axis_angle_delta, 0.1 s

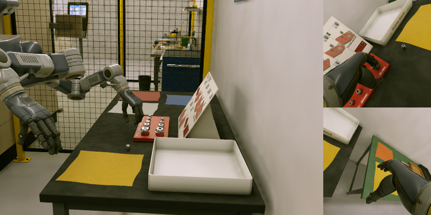R 359 -393 213, 0 0 -100, 96 -28 0, 96, tips 15 -12 123, 21 106 124, 4 106 125, -13 107 122, -28 104 102. L 516 225 85, 0 0 -100, -90 44 0, 32, tips 15 -23 124, 24 -70 125, 7 -71 125, -10 -40 66, -21 -39 60. Base. Camera 721 -1202 554, -5 96 -27, 100 6 2

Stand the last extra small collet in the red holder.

right position: 0.0 0.0 0.0
left position: 0.2 -4.3 0.0; rotation: -0.75 0.09 -0.66 0.1; gripper: 3.2; thumb: 0.0 0.0 0.0; index: 0.0 0.0 0.0; middle: 0.0 0.0 0.0; ring: 0.0 0.0 0.0; little: 0.1 0.0 0.0
base: 0.0 0.0 0.0
